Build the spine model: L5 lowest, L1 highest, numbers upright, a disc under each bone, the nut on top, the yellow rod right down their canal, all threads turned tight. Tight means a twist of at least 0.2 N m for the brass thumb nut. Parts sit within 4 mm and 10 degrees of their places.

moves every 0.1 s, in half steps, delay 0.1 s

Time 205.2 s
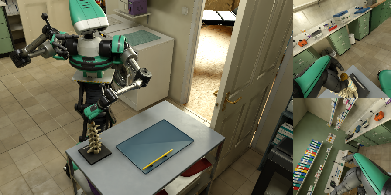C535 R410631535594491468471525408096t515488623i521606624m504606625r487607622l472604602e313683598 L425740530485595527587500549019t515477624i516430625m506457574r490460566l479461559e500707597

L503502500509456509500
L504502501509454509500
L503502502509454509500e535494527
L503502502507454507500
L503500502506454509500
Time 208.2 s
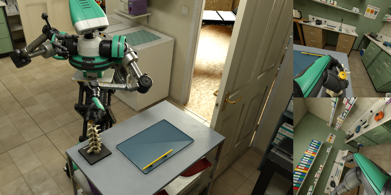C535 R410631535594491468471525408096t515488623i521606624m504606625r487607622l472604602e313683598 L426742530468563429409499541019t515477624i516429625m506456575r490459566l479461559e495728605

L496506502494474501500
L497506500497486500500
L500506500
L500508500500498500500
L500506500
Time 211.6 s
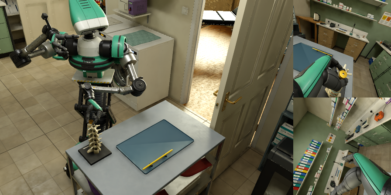C535 R410631535594491468471525408096t515488623i521606624m504606625r487607622l472604602e313684598 L426744530477560424404500529009t516471624i515437625m506458572r490458557l479459552e490730603

Lm500502504
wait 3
Lm500502504
hold
Lm500502504
Lm500501504
Lm500501504
Lm500501504
hold
hold
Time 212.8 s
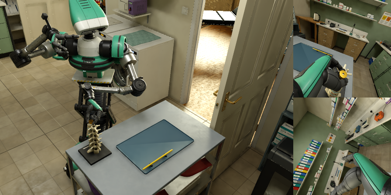C535 R410631535594491468471525408096t515488623i521606624m504606625r487607622l472604602e313683598 L426744530477560424404500529005t516471624i515437625m506464586r490458557l479459552e490730603

hold
L502500501500510500500
L501500498500520500500
L504500498500528500500
L504500498500532500500
L504500498500534500500
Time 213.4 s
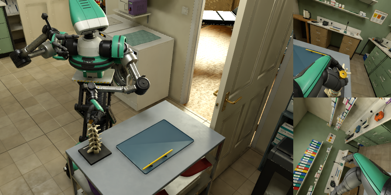C535 R410631535594491468471525407096t515488623i521606624m504606625r487607622l472604602e313684598 L426744529461560431413500549005t517471624i515438625m506464586r490458557l479459552e498728607

L503500500500534500500
L503500500500534500500e549470524
L503498500500534500500
L506498499500536500500m499500505
L506498499499536502500m499499506
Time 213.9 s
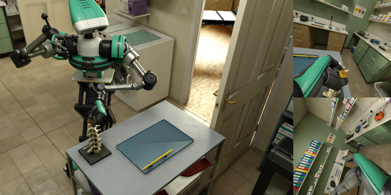C535 R410631535594491468471525408096t515488623i521606624m504606625r487607622l472604602e313683598 L425745529441561447433500574003t518470624i515438625m506465586r490458557l479459552e510721614

L506498499500534500500m499498507
L504498498502534501500m499496508
L504498498502536501500m499495509
L504498498500536500500m500494510
L504498498500534500500
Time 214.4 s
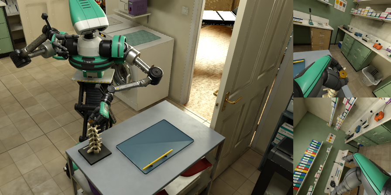C535 R410631535594491468471525408096t515488623i521606624m504606625r487607622l472604602e313683598 L425744530428561466457500590004t518470624i516437625m505465589r490458557l479459552e518714619

L502500497500534500500e516466501
L503500495500534500500
L503498495502532501500
L502498497502520501500
Lm500500505
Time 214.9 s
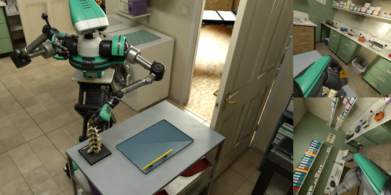C535 R410630535594491468471525408096t515488623i521606624m504606625r487607622l472604602e313683598 L425744530421560487484500599004t518470624i516437625m505465590r490458557l479459552e521706619

L501498498500502500500
Lm501499505
Lm501497507
L502498501500502500500t499484495i502513496m500495509
L499498502500510500500m499493510
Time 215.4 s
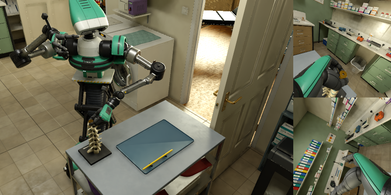C535 R410631535594491468471525408096t515488623i521606624m504606625r487607622l472604602e313684598 L425744530421560488484500599003t517471625i516438625m507467591r490458557l479459552e521706619

L497500500501520498500
L497500500503526500500
L497500498502528501500
L498500496500530500500
L498500496500534500500
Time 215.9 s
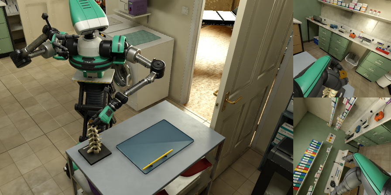C535 R410630536594491468471525408096t515488623i521606624m504606625r487607622l472604602e313684598 L425744530420560506507500600004t518470625i516436626m506466592r490458556l479459551e520701615

L495500497500536500500m499498506
L495500497500538500500m498497506
L492500497502540501500m498497507
L492500497502540501500m499495508
L491500499502538501500i502516495m500492510
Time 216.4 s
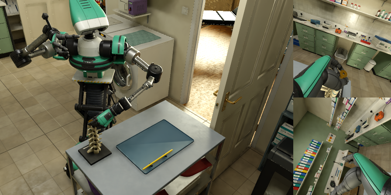C535 R411631535594491468471525408096t515488623i521606624m504606625r487607622l472604602e313684598 L426744530427561532540500592004t518470625i516435626m504468595r490458557l478459551e513708609

L491500499502538501500m501492510
L490500500502540501500
L490500500500540500500
L489500502500530500500m500498502
Lm500497504
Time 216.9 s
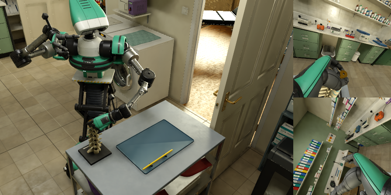C535 R411631535594491468471525408096t515488623i521606624m504606625r487607622l472604602e313683598 L426744530441560553567501574004t519471625i516437626m505467595r490458557l478459551e501711599

L492500504501506498500m500496506
Li502514496m500494509
Lm500492510
Lt499492498i501507498m500498503
Lt500501500i499500500m499500499
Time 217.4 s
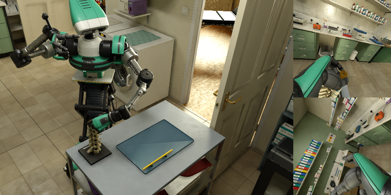C535 R411631535594491468471525408096t515488623i521606624m504606625r487607622l472604602e313684598 L426744530441560554568501573004t519471625i516436626m507467596r490458557l478459551e500711599

Li500499500m499500499
Lt500501500i500498500
Lt500501500i500497500
L495498507t499502500i499496500m500499500
Lt497506499i499493500m500496490r500500503l500501502
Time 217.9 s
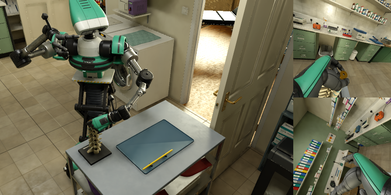C535 R411631535594491468471525408096t515488623i521606624m504606625r487607622l472604602e313684598 L425744529442560554568500573010t519475625i516433626m506467593r490458557l478459552e500711598

Lm501492482r500501504l500501505
Lt497503500m501489482r501503504l500501504
Lm500494493r500501506
Lm500497498r500500506l500500502
Lr500499506
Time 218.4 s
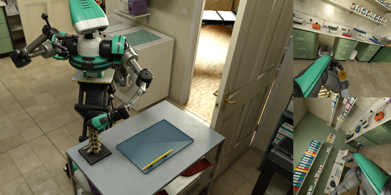C535 R410631535594491468471525408096t515488623i521606624m504606625r487607622l472604602e313684598 L425744530442560554568500573022t515479625i515428626m506457575r490460564l478461556e500711599

Lr500499505
Ll501500502
hold
hold
L498500503502498501500t500499500i500501500l500500501
L499502502502494501500r499500500
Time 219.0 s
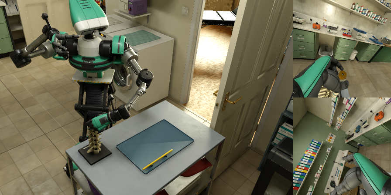C535 R410631535594491468471525408096t515488623i521606624m504606625r487607622l472604602e313684598 L425744530441560554568500573021t515479625i515428626m507457574r490459568l479461559e500711599

L500502503500482500500r500500499
L502500504501466498500r500500499e551490538
L505498506501452498500r500500499
L507500507500448500500r500501499
L505502506500458503500r500501499
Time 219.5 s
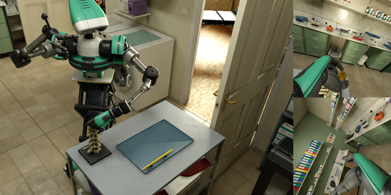C535 R410630536594491468471525407096t515488623i521606624m504606625r487607622l472604602e313683598 L425744530426561529537500593020t515478625i515429626m507457574r490460567l478461559e513708609

L502504504500474503500r500501499
L500506503502488501500
Lr500500499
hold
hold
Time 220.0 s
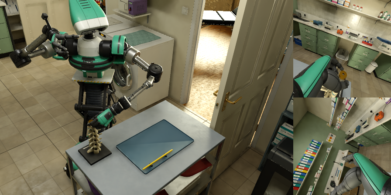C535 R410631535594491468471525408096t515488623i521606624m504606625r487607622l472604602e313683598 L426744530424560523529500596020t515478625i515429626m507457574r490460566l478461559e516707612

L498506503500498500500t500496500i500504500
L496510502t500493500i500506500
Li500506500
Lt500494500i500506500r500500501
Lt499499500i500506500
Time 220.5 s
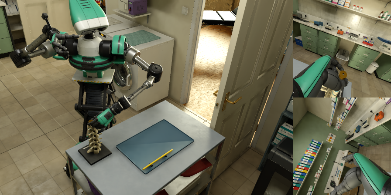C535 R410630536594491468471525407096t515488623i521606624m504606625r487607622l472604602e313683598 L425744530424561522528501596012t516473625i516435626m507457574r490460565l478461559e516707612

Lt500498499i500503499
Lt501485495i502514495m500500498r500500499l501500499
Lt502472490i504525490m500500497r500500497l501500497
Lt503464484i506533484m500500497
Lm500500497r500500497l501500497
Lm500500497r500499497
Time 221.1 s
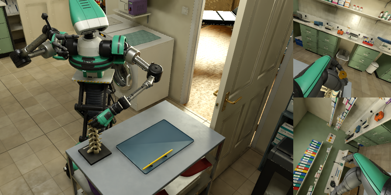C535 R410631535594491468471525408096t515488623i521606624m504606625r487607622l472604602e313683598 L425744530424561522529501596008t516471624i516438625m507457572r490459562l479460557e516707612

Lm500500497l500500498
Lm500500497r500499497l500500498
L502506501504500501500
Lm500500497r500499498l500499498
hold
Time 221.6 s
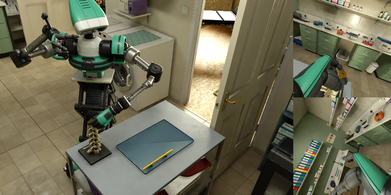C535 R410630536594491468471525408096t515488623i521606624m504606625r487607622l472604602e313683598 L425744530424561522529501596007t516469624i516438625m507456565r490456558l478459553e516707612

Li506533484m500500497r500499498l500499498
hold
Lt503467486m499503503
Lm499500507r500501499
Lm499500507
Lt502467485m500500506
Lm500501505
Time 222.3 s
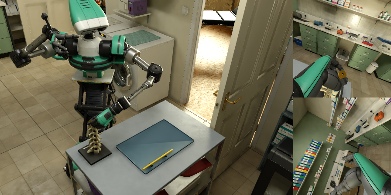C535 R410630535594491468471525408096t515488623i521606624m504606625r487607622l472604602e313683598 L425744530424560522529501596007t516469624i516438625m506458572r490456557l478459552e516707612

Lm500502504
Lm500502504
Lm500502504
Lm500502504
Lm500502504
Lm500502504
Lm500501504
Lm500501504
Lm500501504
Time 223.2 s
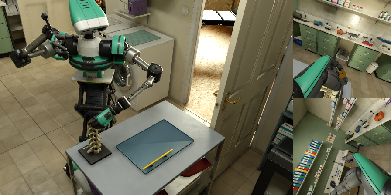C535 R410631535594491468471525408096t515488623i521606624m504606625r487607622l472604602e313683598 L425744530423560523529501596003t516470624i516438625m505465587r490457557l478459551e516707612

Lm499501504
Lm499501504
Lm499500505
Lm499500505
Lm500499506
Lm500498506
Lm501498507
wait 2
L499508502503510500500
L497508500503520500500
L497508500503528500500
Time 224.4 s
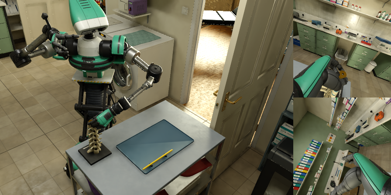C535 R410630536594491468471525407096t515488623i521606624m504606625r487607622l472604602e313683598 L425744530425560528535501594003t517469624i516437626m506466588r490457557l478459551e514708611

L496508499501534498500m499499506
L496506499501538498500m498497507
L496506499503538500500m498495509
L496506499503538500500t500467485m499493510e448498456
L496506499501538498500
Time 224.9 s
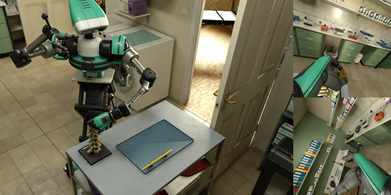C535 R410630536594491468471525408096t515488623i521606624m504606625r487607622l472604602e313683598 L425745530437560550563501578001t518469624i516439625m504467587r490457556l478459551e503711601

L496506499501538498500m502493510
L493506500501536498500
L493506500501526498500m501498507
Lm500498506
Lt498469485m499497507
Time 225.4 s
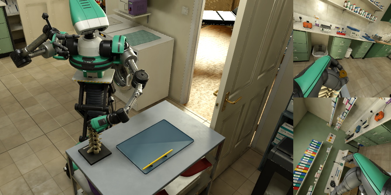C535 R411630536594491468471525407096t515488623i521606624m504606625r487607622l472604602e313683598 L426745530449560562578501563002t519469624i516437626m507466591r491458553l478459551e492710594

Lm498496508
Lt498476490i504526489m499498503r499499501
L492504504t499491497i501509497m500499502r500500501
L492502504t500500499i500499500m501499500r500500501
L493502503t500501500i501498500r500500501
L493496503i500498500
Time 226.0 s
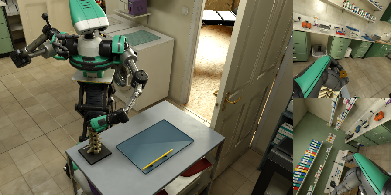C535 R411631535594491468471525408096t515488623i521606624m504606625r487607622l472604602e313683598 L426745530450560562579501562006t519472624i516436626m506466591r491459553l478459551e492710593

L498480496t500501500i500498500
L506458492501500498500t498504500i499495500m500498498r500500503l500500502
L523434492490488490500t497508500i499492500m500495489r500501507l500501503
L546424500481476482500t497506500i499494500m500495489l501503504
L580434512476468476500t498503500m500494490r499501507l501501505e607452563
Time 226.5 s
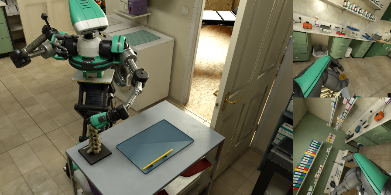C535 R410631535594491468471525408096t515488623i521606624m504606625r487607622l472604602e313683598 L429735528451566557575499566017t517478624i516429626m506463584r491459558l478460554e500704597

L608450517473462472500m500497496e611448585
L618458516475460470500t499500500i500500499m500497496l500499503
L613462516479462468500m500498497r500500502l500500502
L600472514483468469500r500500502
L582482511487474474500r500500502
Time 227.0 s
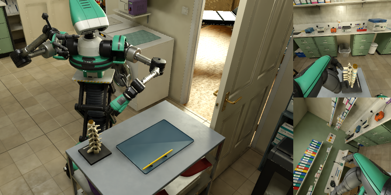C535 R410630536594491468471525407096t515488623i521606624m504606625r487607622l472604602e313683598 L460722531460589520545500589022t515479624i516428625m506457575r490460564l478461559e524692619

L547492506493484485500r500500502
L515498503499494494500
hold
hold
hold
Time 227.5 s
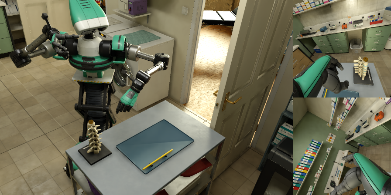C535 R410631535594491468471525408096t515488623i521606624m504606625r487607622l472604602e313683598 L467722532465593514538500593022t515479624i516427625m506457574r490460566l478461559e526691624

hold
R502502501 L500504500
R501514498e502516497 L500514500e500522497
R500528497e503532492 L500528500e499544494
R498542496e502546490 L500542500e499560494
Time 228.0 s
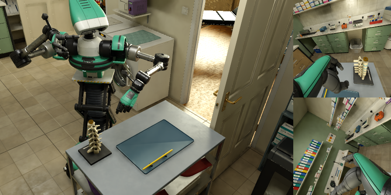C535 R410633535594491468471525408096t515488623i521606624m504606625r487607622l472604602e313687598 L467724532465593515538500593022t515479624i516427625m506457574r490460566l478461559e526695623

R500548497e500552490 L500548497e499564494
R500552497e500554490 L500552497e499562494
R498546499e500550490 L500548500e501556496
R500540500e501544488 L499540502e501550496
R500538500501500498500e501542488 L502538501e501548496
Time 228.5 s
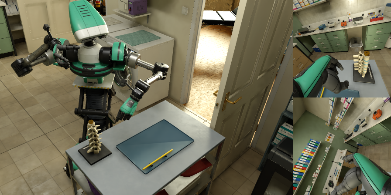C535 R410646534594491468471525408096t515488623i521606624m504606625r487607622l472604602e313701595 L467738531465593515538500593022t515479624i516427625m506457574r490460566l478461559e526712622

R500540500e501542488 L500540500501500498500e501548496
R500540500e501542488 L500540500e502548494
R500540500e500544486 L500538500e502550494
R500542500e500548486 L500544500e502554497
R500538503e500544486 L500540500e502552497
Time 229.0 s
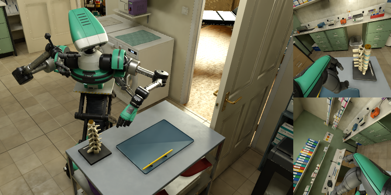C535 R410658534594491468471526408096t515488623i521606624m504606625r487607622l472604602e313714592 L467749531466593515538499593022t515479624i516427625m506457574r490460566l478461559e527726621

R500538503e500544486 L499538502e502550497
R500538503e500544486 L500536503e502550497
R499532504499500502500e501538484 L500532503e502548497
R499520504e504532483 L500520500499500502500e502546494
R501506506 L499506502e499534494
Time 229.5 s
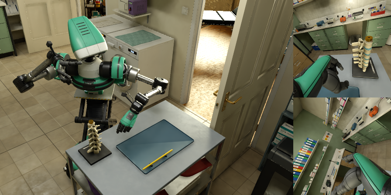C535 R410668535594491468471525408096t515488623i521606624m504606625r487607622l472604602e313725587 L467759532465593515538499593022t515479624i516427625m506457574r490460566l478461559e528739620

R501498506
hold
hold
hold
L513504506499496494500t500499500
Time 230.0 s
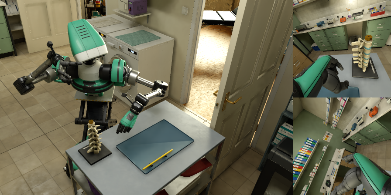C535 R410668536594491468471525408096t515488623i521606624m504606625r487607622l472604602e313725587 L467759532465593514538500593022t515479624i516427625m506457574r490460566l478461559e527740620

L529504518497488490500t500495500i500503500
L555502536493476483500
L575504550492468473500t500495500i500503500
L582508550495464469500t499496500i499503500
L577514539496462468500i499503500
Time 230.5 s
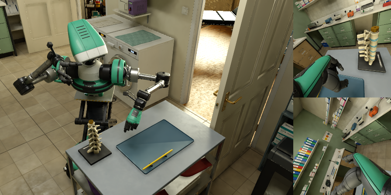C535 R411668536594491468471525408096t515488623i521606624m504606625r487607622l472604602e313725587 L481760540479598504519500598015t516474624i516430625m506457574r490460566l478461559e532720640

L566520514500460466500i500504500
L552528488501462467500t500497500
L536536459502464470500t501490498i501509498m500500498r500499498l501500498
L524542441503464471500t501499500i500501500m500499500r500499500l501500500e490656393
L516548425508462471500t500503500e463664372
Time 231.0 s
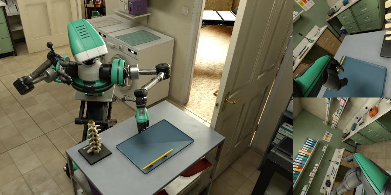C535 R410668536594491468471525408096t515488623i521606624m504606625r487607622l472604602e313725587 L497767538508600501483500599004t515466624i516438624m507457573r490460565l479461558e532731632

L507550410511462471500m500500501r500500501l500500501e432632360
L498552401512462469500e412592360
L496556402515462469500
L498554406516464470500
L500550410515466471500
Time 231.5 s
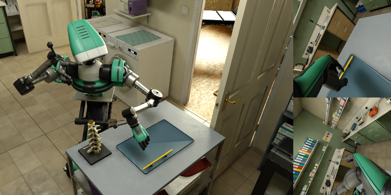C535 R410668535594491468471525408096t515488623i521606624m504606625r487607622l472604602e314725587 L500781513530594519449499586011t515471624i515435625m507457574r490460566l479461559e509753597

L499540428512474479500
L498526454508484486500
L496512478504492491500
hold
hold
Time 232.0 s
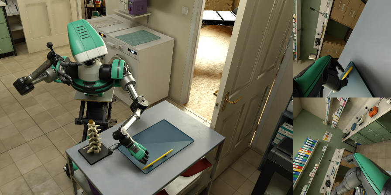C535 R410668535594491468471525408096t515488623i521606624m504606625r487607622l472604602e314725587 L501788500538586533434500575011t515472624i515435625m507457574r490460566l479461559e492752584

hold
hold
hold
L505508496
L511518491
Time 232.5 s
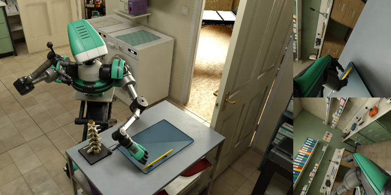C535 R410668535594491468471525408096t515488623i521606624m504606625r487607622l472604602e314725587 L501789500538586533434500575011t515472624i515435625m507457574r490460566l479461559e492752584

L518530485
L521538483500498500500
L515538486
L507532493
L501524498499500502500
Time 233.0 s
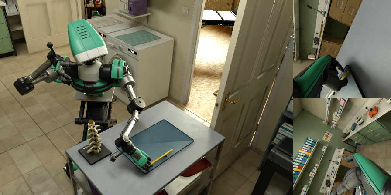C535 R410668535594491468471525408096t515488623i521606624m504606625r487607622l472604602e314725587 L505798496538586534434500575011t515472624i515435625m507457574r490460566l479461559e488753583

L502518501
L502514501
L500516503
Li500499501
Lt501501501
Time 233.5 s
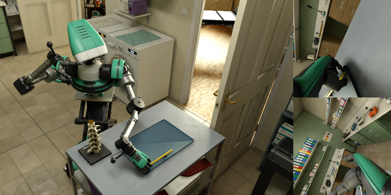C535 R410668536594491468471525408096t515488623i521606624m504606625r487607622l472604602e314725587 L505799496538587533433501575010t514471624i515435625m507457574r490460566l479461559e488754583

L502516501
hold
hold
L500514503t502501500i500498500
L499510502
L497502500
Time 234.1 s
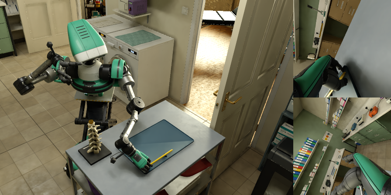C535 R410668536594491468471525408096t515488623i521606624m504606625r487607622l472604602e314725587 L505799496538587533433501575010t514471624i515435625m507457574r490460566l479461559e488754583

L494496501503498502500
L494492498i500499501
L496490499
Lt499500500i500501500
hold
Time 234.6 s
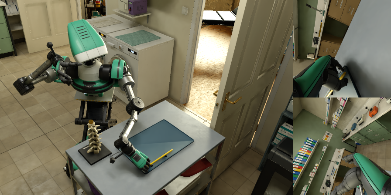C535 R410668535594491468471525408096t515488623i521606624m504606625r487607622l472604602e314725587 L504798496536587534433499574012t516472624i515433626m507457574r490460566l479461559e487753582

hold
hold
Lt500497500i500504500
Lt500495500i500506500
Lt500495500i501506500
Lt500495500i501506500
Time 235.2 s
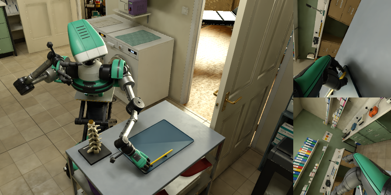C535 R410668535594491468471525408096t515488623i521606624m504606625r487607622l472604602e314725587 L504798496536587534433499574005t515468624i515440626m507457574r490460566l479461559e487753582

Lt500496500i501506500
Lt500496500i500503500
Lt500496500i500501499
Lt500498499i501505498
Lt501494498i502510497m500500498r500500498l500500499
